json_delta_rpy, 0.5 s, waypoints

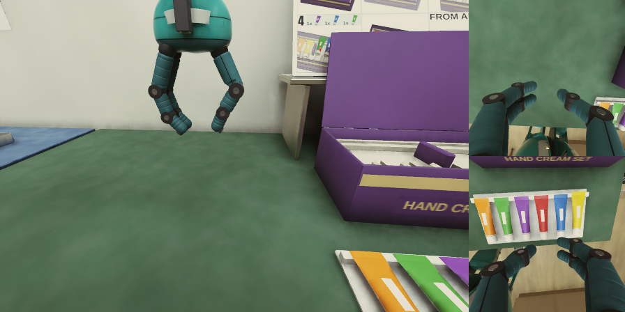R 353 -217 133, 2 -5 -100, 32 -95 6, 32, tips 0 -25 146, 12 24 147, -12 24 147. L 418 184 145, -1 0 -100, 32 -95 0, 31, tips 0 25 145, 12 -24 146, -12 -24 146. Base. Head 23 25. Camera 192 37 215, 84 35 -42, 39 -92 0

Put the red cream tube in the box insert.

{"right": {"position": {"x": 0.8, "y": -1.1, "z": -0.6}, "rotation": {"roll": 0.1, "pitch": 0.0, "yaw": 0.0}, "thumb": {"thumb_x": 0.0, "thumb_y": -0.1, "thumb_z": 0.0}, "index": {"index_x": 0.0, "index_y": 0.1, "index_z": 0.0}, "middle": {"middle_x": 0.0, "middle_y": 0.1, "middle_z": 0.0}}, "left": {"position": {"x": 0.8, "y": -1.1, "z": -0.1}, "rotation": {"roll": 0.1, "pitch": 0.1, "yaw": 0.0}, "thumb": {"thumb_x": 0.0, "thumb_y": 0.1, "thumb_z": 0.0}, "index": {"index_x": 0.0, "index_y": -0.2, "index_z": -0.3}, "middle": {"middle_x": 0.0, "middle_y": -0.1, "middle_z": -0.1}}, "base": {"forward": -3.4, "left": 4.9, "turn_left": 0.4}, "head": {"pan": 0.9, "tilt": -0.9}}
